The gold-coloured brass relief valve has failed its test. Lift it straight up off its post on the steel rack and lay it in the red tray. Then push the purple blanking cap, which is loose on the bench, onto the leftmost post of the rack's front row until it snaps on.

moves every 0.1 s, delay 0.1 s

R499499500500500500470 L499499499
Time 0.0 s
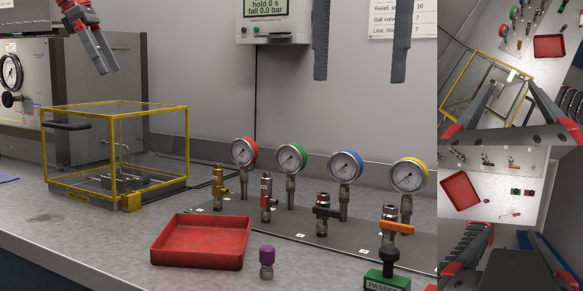C511 R537504383500600500580500440080e499441352 L438505505544590501493504400080e372459474

R497499509501500499500
R494500523502499498500
R490502542504499497500e496512524
R487504558506498496500 L498499500
R483506571508498495500
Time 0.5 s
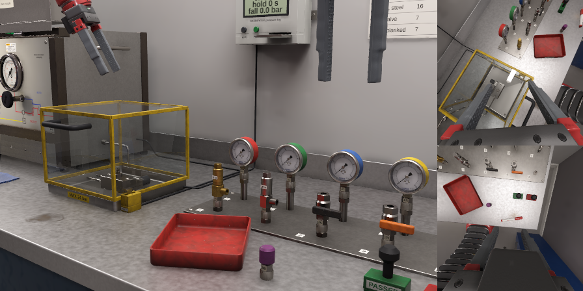C511 R536504391502600502581500441050e499442355 L438505505544590501493504400080e372459474

R481506577508498495500e488515543 Le502500502
R477508578509498494500e484518546 Le502500501
R475510578509498494500
R471513577509497494500
R467516575509497494500e475522543 Le501500501
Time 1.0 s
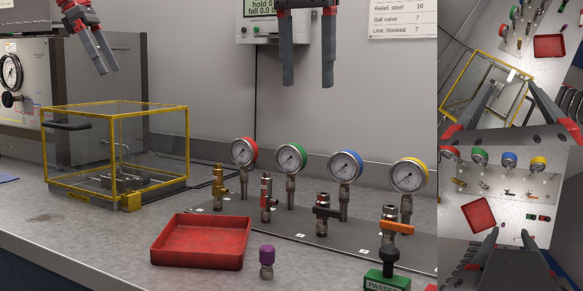C511 R528508420508599513582501443050e494449370 L438505506544590501493504400080e373459474

R467517568508497494500e474525540 Le501499501
R469517560508498495500e472536540
R471516551507498495500e469541540
R471517545507499496500e463548542
R469519542506499496500e455548544
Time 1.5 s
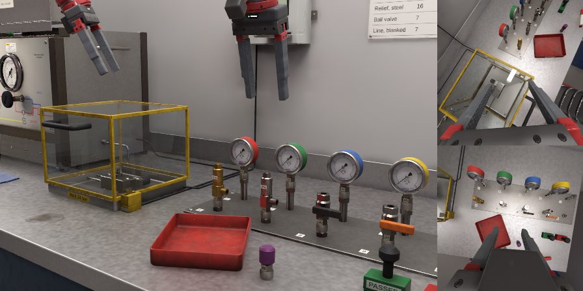C511 R516514445514596523584501446050e484459386 L438505506544590501493504400080e372459474

R467523541506499496500e451546544
R462527542506499495500e442545544
R457531545507498495500e436547545
R455538548508498494500e434551544
R458545549508498494500e441553537
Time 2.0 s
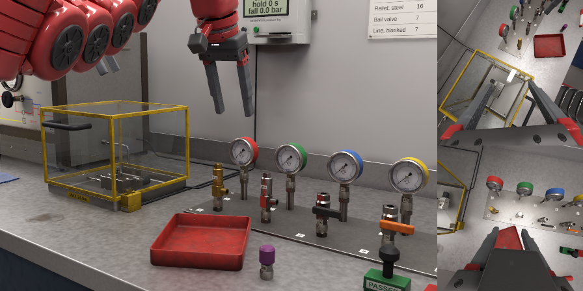C511 R502524463518593533586502448050e464477402 L438505506544590501493504400080e373459474

R469551546507499494500
R480553542505499494500
R492548534504499496500
R500541526503499497500
R503529516 L500499498
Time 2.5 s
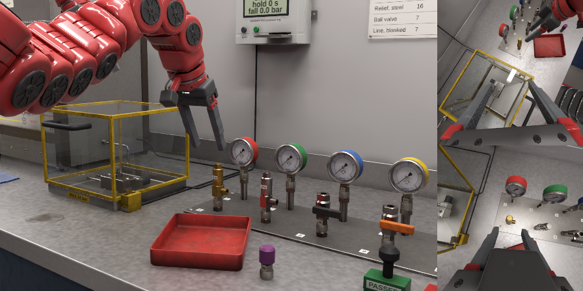C511 R492544479523589539586500450050e449494412 L438505506544590501493504400080e373460474

hold
hold
hold
R501498499
hold
L500499499
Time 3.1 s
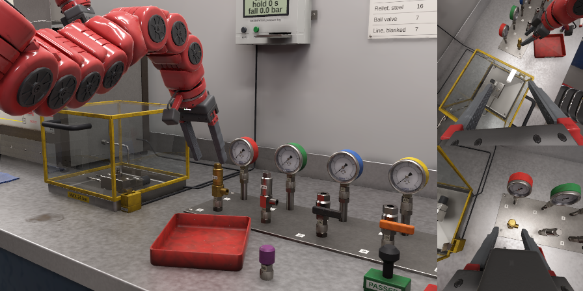C511 R493550483524588541587500450050e451497413 L438505506544590501493504400080e373460474

hold
hold
R500497498
hold
hold
R500498498
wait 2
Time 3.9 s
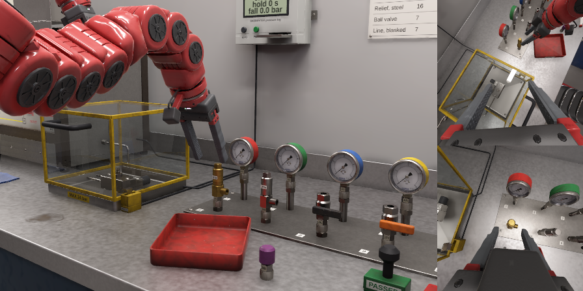C511 R493549483524588541587500450050e451497413 L438505506544590501493504400080e373460474

R504511504
R508523510500500501492
R510531513
R509532512500500501486
R507524509
R505517505 L499498498
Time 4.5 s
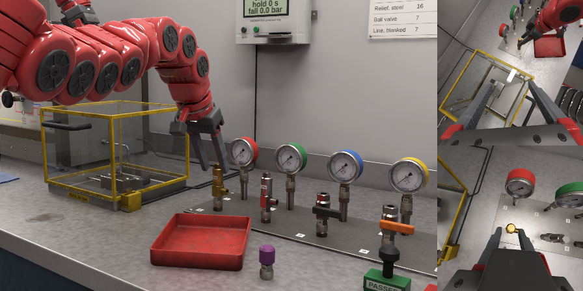C511 R496557486523589540587500450036e457497414 L438505506544590501493504400080e373460474

R501509502
hold
hold
R499500499501500500464
hold
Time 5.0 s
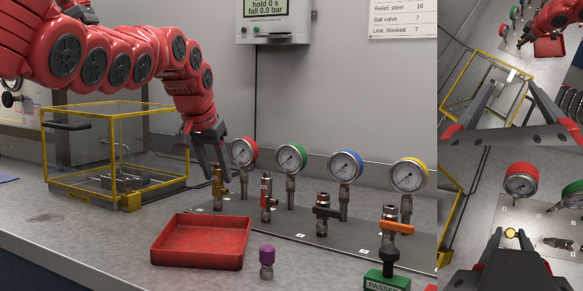C511 R497561488523588541587500450036e460497415 L438505506544590501493504400080e373460474

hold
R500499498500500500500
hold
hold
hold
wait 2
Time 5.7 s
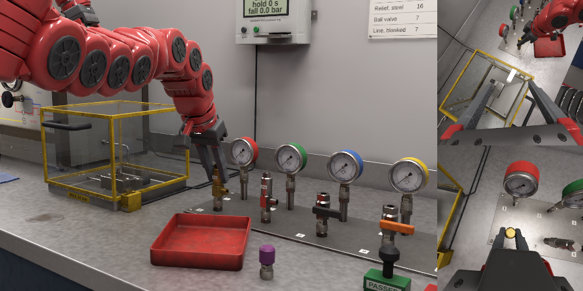C511 R497562488523588541587500450021e460497414 L438505506544590501493504400080e373460474

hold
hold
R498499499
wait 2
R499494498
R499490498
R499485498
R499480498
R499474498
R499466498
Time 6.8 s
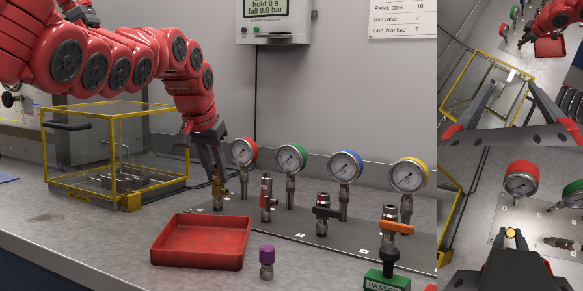C511 R497561488523589540587500450021e460497414 L438506506544590500493504400080e372460474

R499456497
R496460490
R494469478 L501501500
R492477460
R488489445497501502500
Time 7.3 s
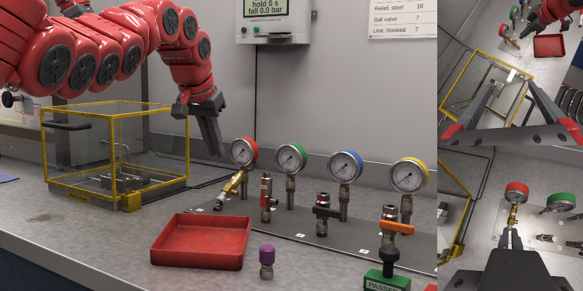C511 R496546485524588542587500450000e457493413 L438505506544590501493504400080e373459474

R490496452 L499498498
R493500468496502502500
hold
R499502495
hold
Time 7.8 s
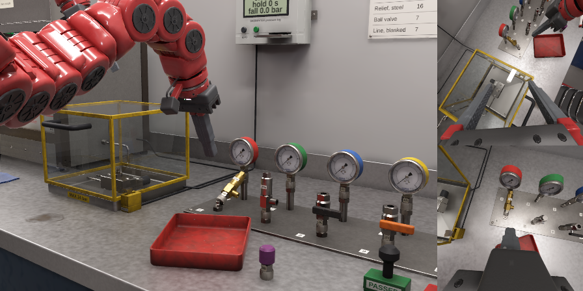C511 R493544472523589539586501449000e446497410 L438505506544590501493504400080e373460474

hold
hold
R504504514504504497540
R509512531508508494540
R515521547512512491540
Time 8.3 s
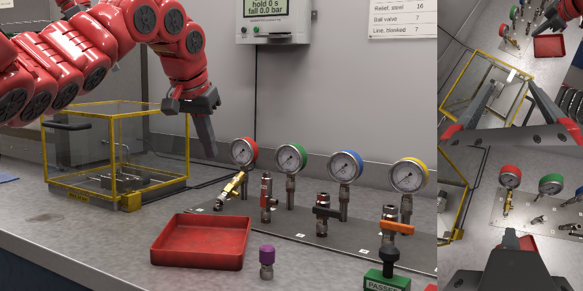C511 R494545473524589539585500447000e446497410 L438505506544590501493504400080e373460474

R518526553514514490539
R518527549512511492500
R517526538509508494500
R512518523506504497500
R507510510
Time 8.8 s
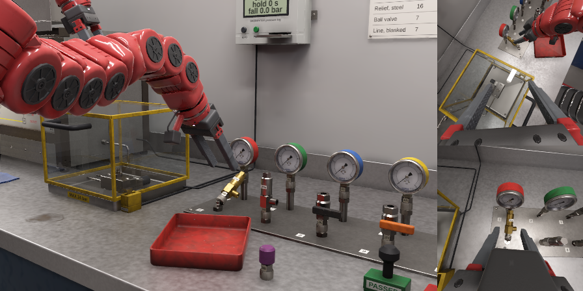C511 R501556492539580545576499436046e451502415 L438505506544590501493504400080e373460474

R503503503
hold
hold
hold
R504508506
R509517511500500500494
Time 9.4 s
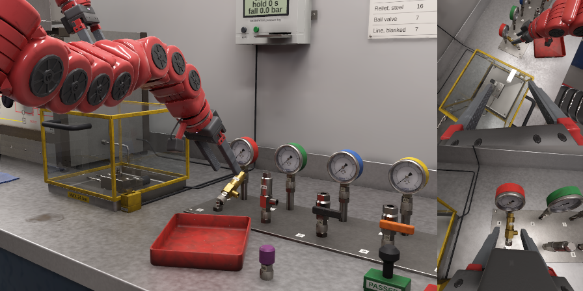C511 R502558493540579547576500435046e453503416 L438505506544590501493504400080e373460474

R513525514
R514525513500500500488
R512518509
R507509506
R503502502502501501500
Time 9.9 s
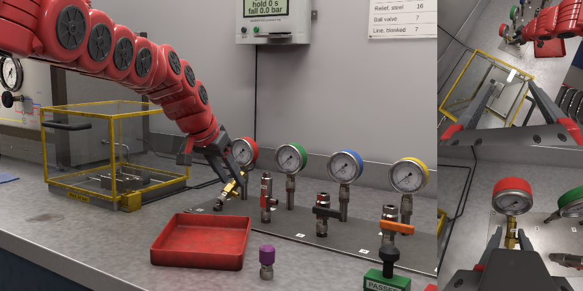C511 R506567499540579546576499435034e460496423 L438505506544590501493504400080e373460474

R500500499
hold
R499498497500500500466 L500499498
hold
hold
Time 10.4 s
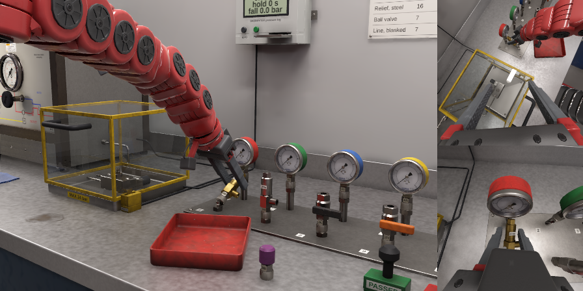C511 R507568500540579547576501435030e460493426 L438505506544590501493504400080e373460474

hold
R498497498 L500499499
hold
hold
hold
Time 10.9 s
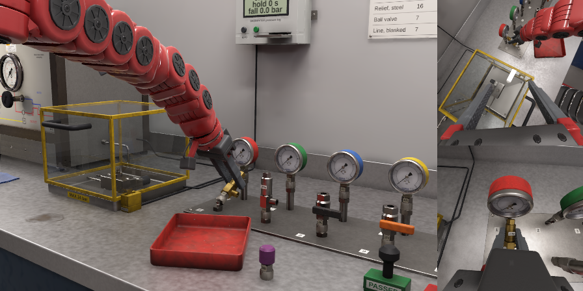C511 R507568500540579547576500435021e459494426 L438505506544590501493504400080e373460474

hold
hold
Re498505498
hold
Re496512497
hold
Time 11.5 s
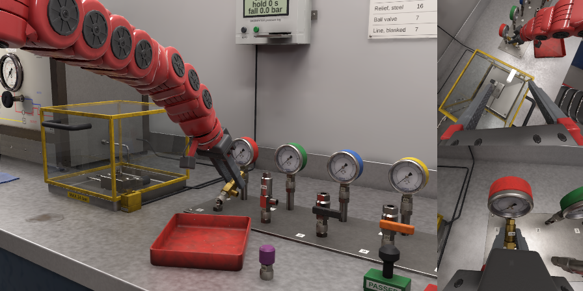C511 R507568500540579546575500434021e459495426 L438505506544590501493504400080e373460474

R499495497
R498492496
R497488495
R495486493
R493481490
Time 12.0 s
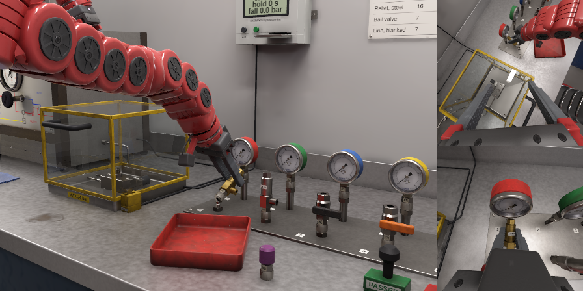C511 R506566499540579547576500435021e457501423 L438505506544590501493504400080e373460474

R488477485
R483475478
R483474467499500500500
R484479452496500503500
R487485441493499505500
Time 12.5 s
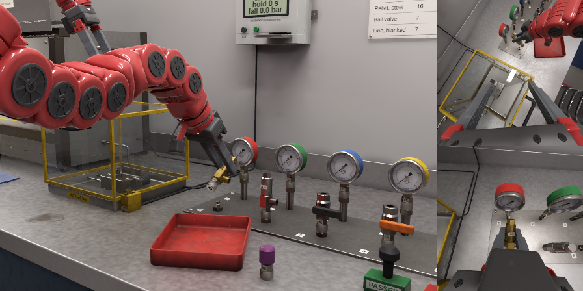C511 R501557492540579547576500435021e450508417 L438505506544590500493504400080e373460474

R493492432490499508500
R496500428488499510500
R498506426487499511500
R496511428486498511500
R491516432486498511500
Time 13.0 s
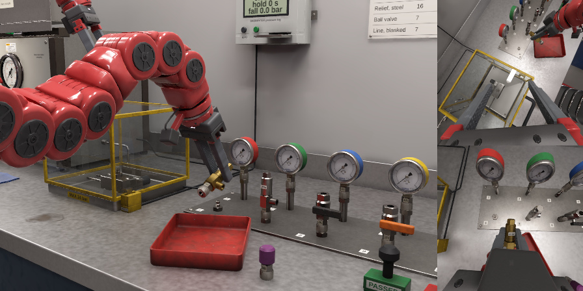C511 R499556466530588537577500436021e448514407 L438505506544590501493504400080e373460474

R486523440487498511500
R483525451489498510500
R484523465491499507500
R490514479494499504500
hold
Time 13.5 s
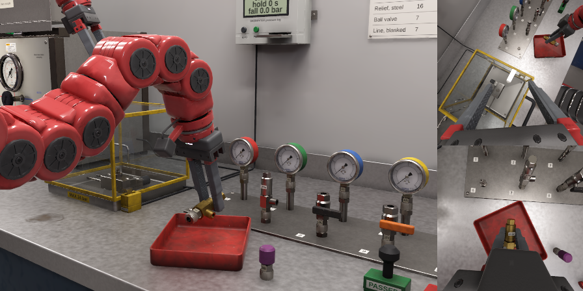C511 R494564446518595524579501438021e449518399 L438505506544590501493504400080e373460474

hold
R499500498
hold
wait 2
R499511498
R499522498500501501500
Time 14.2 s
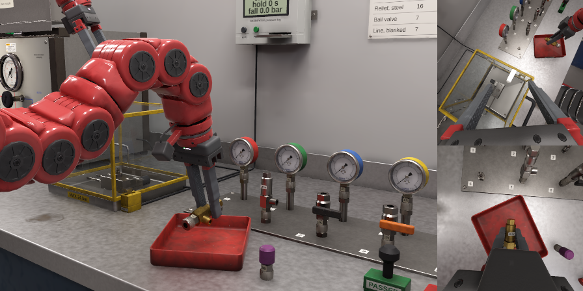C511 R493566444517596522579500438021e449519398 L438505506544590501493504400080e373460474

R499527497
R499524498
R500519499
R500515500500499500521
hold
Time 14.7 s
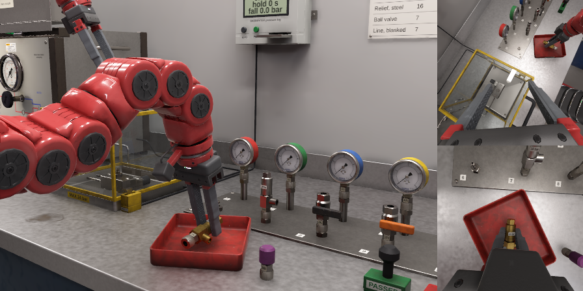C511 R493575444516596522578501438021e448523396 L438505506544590501493504400080e373460474

hold
hold
hold
hold
R500499499
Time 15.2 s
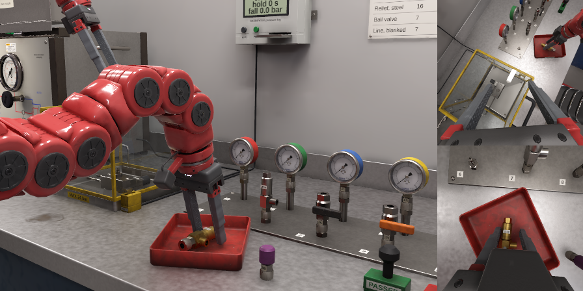C511 R493577444516596522579501438042e448524396 L438505506544590501493504400080e373460474

R500497499
R500484499501501499500
R501468499501502498500
R503454494503503497500e497483505
R506447488504505496500e490478508
R512452474506506495500e483481503
R519462458507508494500e482486496
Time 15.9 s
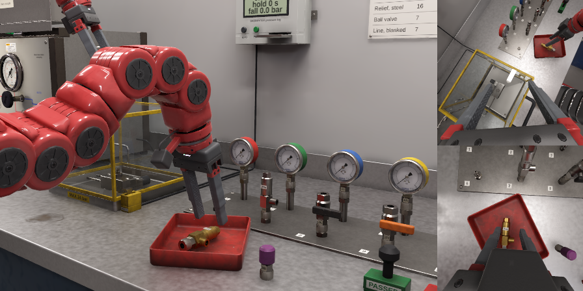C511 R494566443520595524577500436042e447520397 L438505506544590501493504400080e373460474

R523477444507508494500e483494487
R526490436507509493500e484499482
R528500433506508494500e488499481
R528506434504507495500e494495484
R526513443502505497500e501493488
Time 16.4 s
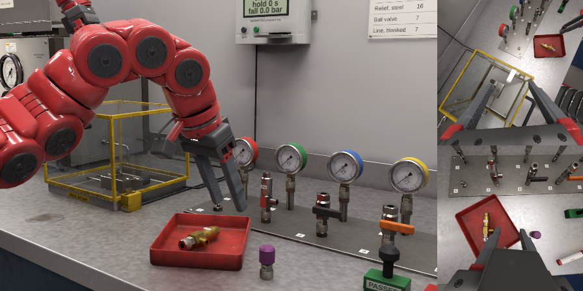C511 R503556425530590531571501429042e440517392 L438505506544590501493504400080e373460474

R523518458e505494492
R516516474e506496495 L499499499
hold
R503504494
hold
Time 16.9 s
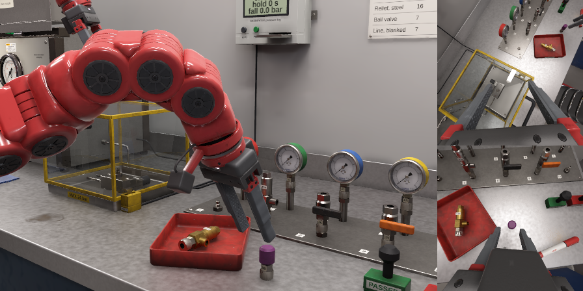C511 R511561410534589532568501426042e441515389 L438505506544590501493504400080e373460474

hold
R500499499
hold
hold
hold
R500499500
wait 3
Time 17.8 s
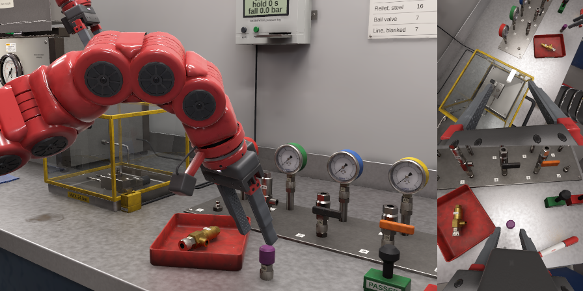C511 R512562409534589531567500426042e441515389 L438505506544590501493504400080e373460474

R504510503
R509521506501499499500
R512529509
R511529510501499499496
R509523509
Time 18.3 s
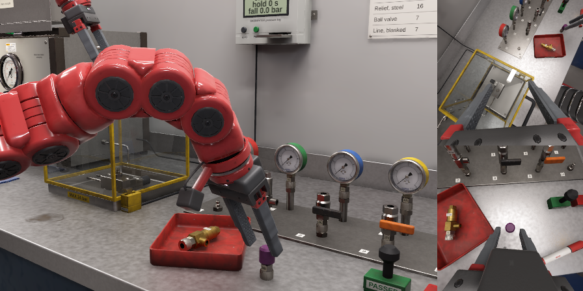C511 R514568411534588532568500427042e442517388 L438505506544590501493504400080e373460474

R506515506
R504508503
hold
hold
R499500500500500500462
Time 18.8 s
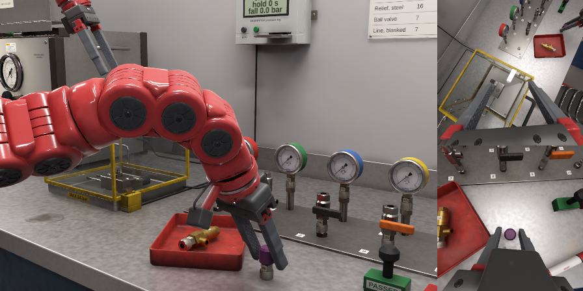C511 R517574413535588532568500427038e444520387 L438505506544590501493504400080e373460474

hold
hold
hold
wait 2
R499484500
R498469502
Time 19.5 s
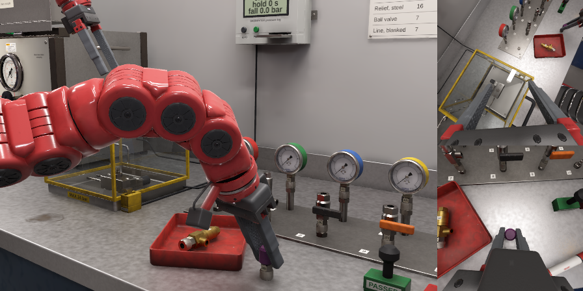C511 R517574413535588532568500427022e444520387 L438505506544590501493504400080e373460474

R496452511500498500500
R492447523500496500500e503471520
R484456540500493500500e497472525
R479469554500492500500e492478526
R475483563500491500500e489484525
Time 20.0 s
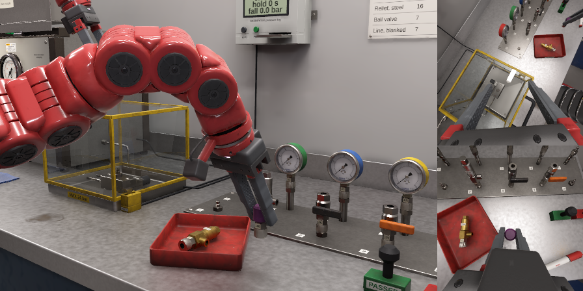C511 R514558421533588534571500430022e444512392 L438505505544590501493504400080e373460474

R472493567500490500500
R472497569501490500500e494496520
R472499570502490500500e496498518
R472500570502490499500
R472501570502490500500
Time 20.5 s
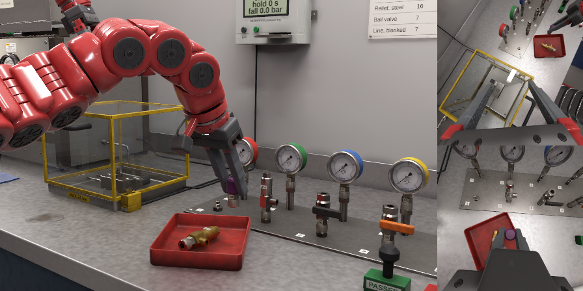C511 R504555447529588537579499439022e441508401 L438505506544590501493504400080e373460474

R472500571501490500500
R474500571501491500500
R481502569501493500500
R491505565502495500500e539486521
R503512553e545485520
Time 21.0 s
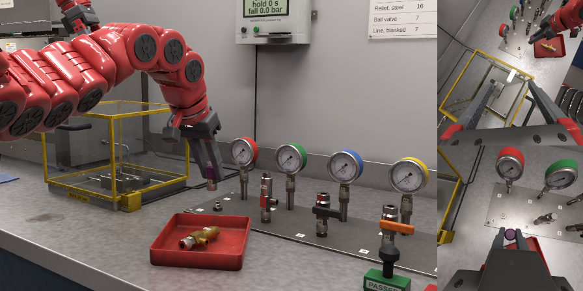C511 R494556476525588540586499449022e445504409 L438505506544590501493504400080e373460474

R512518539
R514519523
R510518510
R506512502
hold
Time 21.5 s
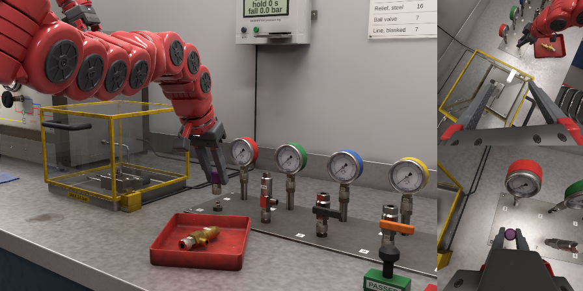C511 R497563489524588541587499450022e459499415 L438505506544590501493504400080e373460474

R501501499
hold
hold
hold
R499502498
R499506497
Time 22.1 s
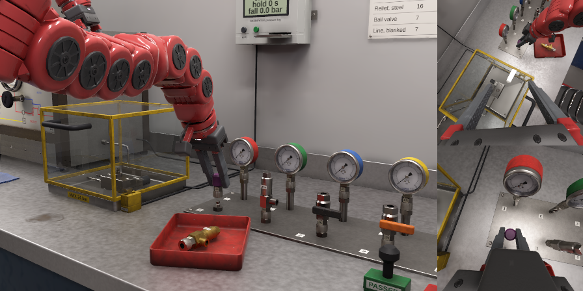C511 R498565489524588542587500450022e460499415 L438505506544590501493504400080e373460474

R499508497
R500507498
R500504500
R501502501
hold
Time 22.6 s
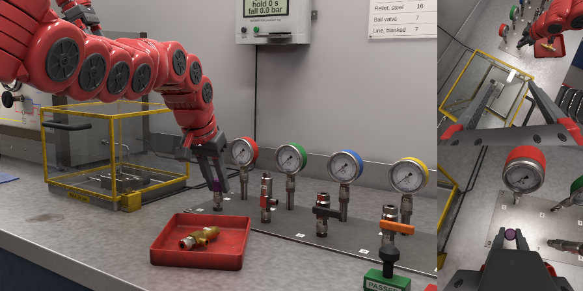C511 R498567489524588542587500450022e460500415 L438505506544590501493504400080e373460474

R500500499
hold
hold
hold
hold
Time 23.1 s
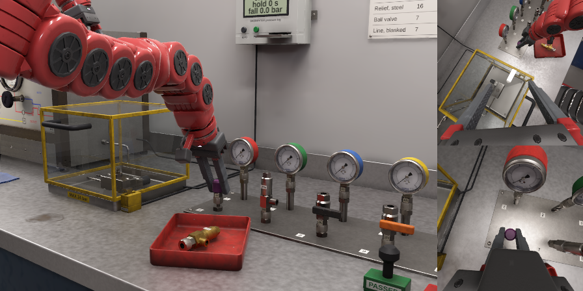C511 R498568489524588541587500450022e461500415 L438505506544590501493504400080e373460474

R500505498
R500510498
R500514498
R500512499
R500513498
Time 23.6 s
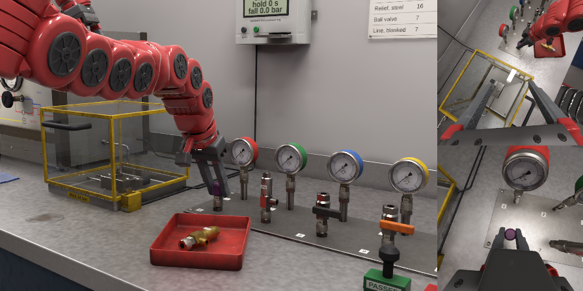C511 R498570489524587542587500450022e461500415 L438505505544590501493504400080e373460474

R500514499
hold
R500512499
R500507499
R500501499
